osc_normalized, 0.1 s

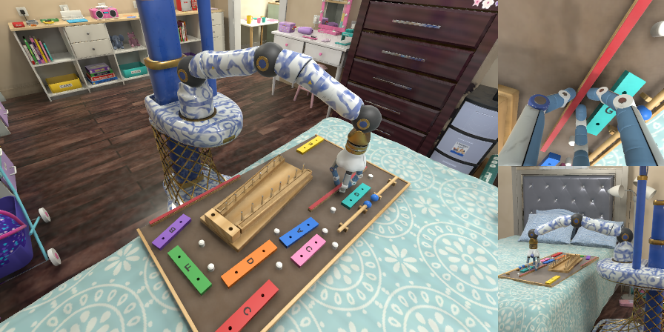R 666 190 31, 0 0 -100, 100 -2 0, 22, tips 0 -18 148, 17 10 147, -16 10 147. Base. Camera 900 -440 597, -58 51 -64, 65 76 1

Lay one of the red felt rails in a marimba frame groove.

[0.000, 0.000, 0.000, 0.000, 0.000, 0.000, 0.95, 0.000, 0.032, -0.008, 0.000, 0.000, 0.000, 0.000, 0.000, 0.000, 0.000, 0.000, 0.000]
